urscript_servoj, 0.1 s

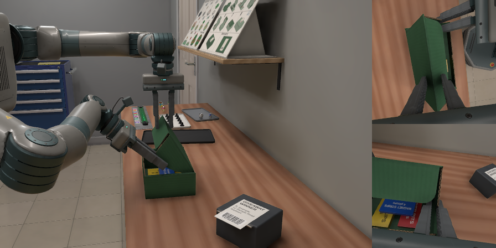R joints 64 15 -91 118 -164 88 83, 598 79 907, 72 23 -66, 30 -95 -1, 12. L joints 87 43 -86 110 -92 93 -4, 573 215 989, 0 0 -100, -94 -33 0, 35. Torso joints 735. Base. Camera 832 -852 1298, -16 95 -27, 99 17 -1
servoj([1.1241, 0.2591, -1.5940, 2.0524, -2.8690, 1.5424, 1.4548]) # right
rq_move(231) # right
servoj([1.5175, 0.7521, -1.4978, 1.9114, -1.5973, 1.6212, -0.0763]) # left
rq_move(186) # left
set_torso([0.735])
set_base([0.000, 0.000, 0.0000])

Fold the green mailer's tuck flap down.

servoj([1.1245, 0.2582, -1.5937, 2.0522, -2.8679, 1.5440, 1.4546]) # right
rq_move(215) # right
servoj([1.5151, 0.7536, -1.4991, 1.9120, -1.6063, 1.6157, -0.0715]) # left
rq_move(187) # left
set_base([0.000, 0.000, 0.0001])
